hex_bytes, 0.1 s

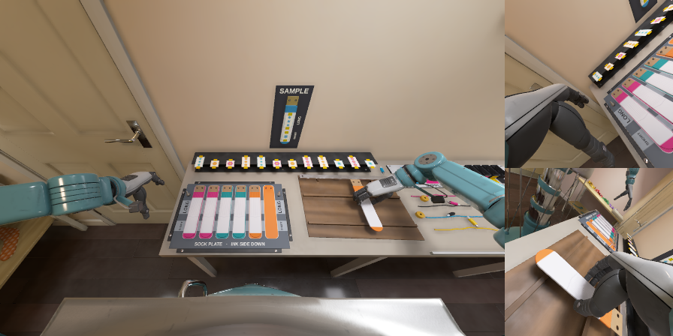R 436 577 315, 0 100 0, -100 0 3, 40, tips 15 19 125, 21 74 125, 4 74 125. L -311 465 269, 0 100 0, 0 0 -100, 96, tips 15 12 123, 21 -106 124, 4 -106 125. Base. Head 0 50. Camera 628, 0 77 64, 100 0 0

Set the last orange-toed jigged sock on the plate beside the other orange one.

8118FF7AE800800800BCE800800800800800800800800800800800800800800800000800800800800800800800800800800800800800800
